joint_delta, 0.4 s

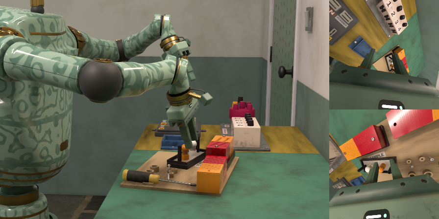R joints 90 23 -87 96 99 -85 -67, 532 -15 89, 20 27 -94, -23 -92 -32, 32. L joints 67 73 -40 126 112 -101 -56, 479 308 218, 45 -20 -87, 60 -65 46, 50. Torso joints 280. Base. Camera 691 -1354 414, -17 97 -17, 99 17 0

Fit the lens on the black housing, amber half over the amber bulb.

R489564522444580529644540 B500500500
